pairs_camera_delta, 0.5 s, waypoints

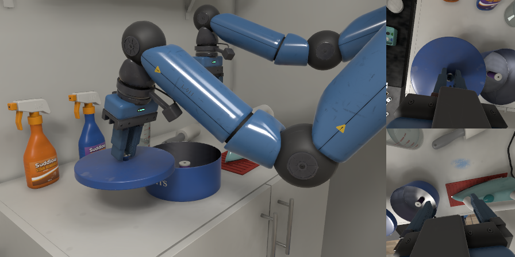R 39 -87 937, 1 96 26, 65 -21 73, 94. L -141 45 647, -26 85 46, 65 -21 73, 20. Camera 1217, -1 -96 -26

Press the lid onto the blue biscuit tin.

R: position x=+0 y=+0 z=+1 rotation rx=+0.0 ry=+0.0 rz=+0.1 | L: position x=+85 y=-33 z=+111 rotation rx=+0.0 ry=+0.1 rz=+0.1 grip=-9
